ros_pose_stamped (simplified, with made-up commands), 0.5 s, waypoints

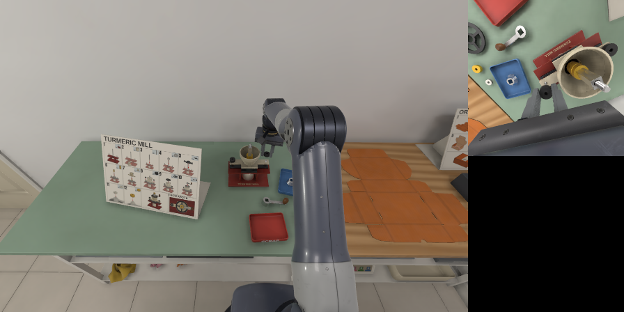R 651 87 167, 1 0 -100, 14 99 0, 24. Base. Camera 23 162 781, 70 7 -71, 11 -99 0
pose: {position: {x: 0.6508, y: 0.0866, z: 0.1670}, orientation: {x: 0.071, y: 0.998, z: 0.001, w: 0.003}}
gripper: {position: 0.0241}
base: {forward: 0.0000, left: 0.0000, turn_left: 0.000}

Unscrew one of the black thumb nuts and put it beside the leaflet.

pose: {position: {x: 0.5826, y: 0.1681, z: 0.2260}, orientation: {x: 0.279, y: 0.960, z: 0.003, w: 0.000}}
gripper: {position: 0.0099}
base: {forward: 0.0000, left: 0.0001, turn_left: 0.000}
